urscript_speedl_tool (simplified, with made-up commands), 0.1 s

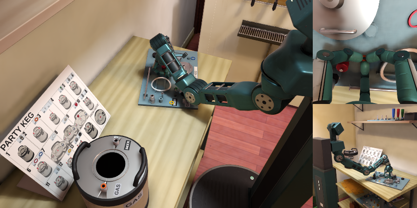R 47 895 1030, 0 100 -1, -47 -1 -88, 9, tips 0 -14 136, 10 6 137, -11 6 137. Base. Camera 1705, 0 73 68, 100 0 0

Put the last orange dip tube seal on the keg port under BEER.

speedl(in_tool([0.001, 0.001, -0.047, 0.00, 0.00, 0.00]), a=5)
rq_move(255)
set_thumb([0.000, 0.000, 0.000])
set_index([0.000, 0.000, 0.000])
set_middle([0.000, 0.000, 0.000])
set_base([0.000, 0.000, 0.00])
